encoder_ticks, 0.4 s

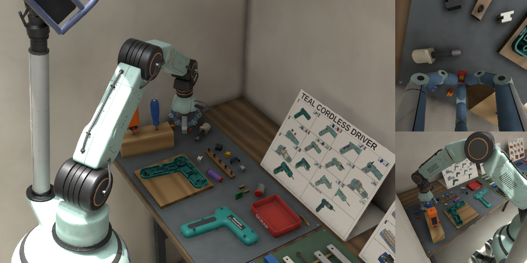R joints -34 38 83 -6 51 -141, 460 325 54, 0 1 -100, -100 2 0, 12, tips 0 -16 133, 14 8 133, -9 5 130. Torso joints 256. Base. Camera -339 -1124 1263, 41 69 -59, 86 -51 0
1660,2479,2997,1979,2628,440,12,0,-16,133,14,8,133,-9,5,130,256,0,0,2048

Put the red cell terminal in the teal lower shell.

1682,2358,3148,1979,2601,466,0,0,-12,130,11,3,130,-9,5,130,256,0,0,2048
